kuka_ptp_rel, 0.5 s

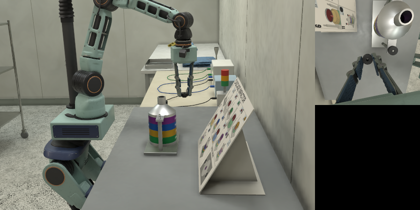R joints 133 -15 116 104 14 70 54, 446 -56 1052, 0 0 -100, -97 -26 0, 29. Torso joints 304. Base. Camera 501 -1590 1442, -10 95 -28, 99 10 -4

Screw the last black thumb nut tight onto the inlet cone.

PTP_REL {A1 6.42, A2 6.02, A3 -3.15, A4 -2.79, A5 -5.82, A6 5.51, A7 -28.55}
GRIP(23.4)
